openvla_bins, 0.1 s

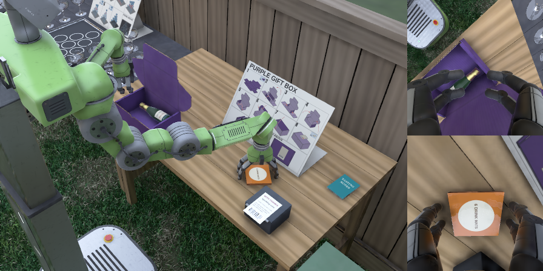R 208 145 1645, 0 73 69, 100 -2 3, 122, tips 19 -69 147, 18 69 147, -18 69 146, -18 -69 147. L -323 -207 1823, 10 65 75, -6 -75 66, 36, tips 18 26 131, 18 -26 131, -18 -26 131, -18 26 131. Base. Camera 2033, 0 -72 -69

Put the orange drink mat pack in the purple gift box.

128 128 128 128 128 128 240 128 130 128 128 126 128 128 125 128 128 131 128 128 128 128 128 128 128 73 128 128 128 128 128 128 128 128 128 128 128 128 128 128 128
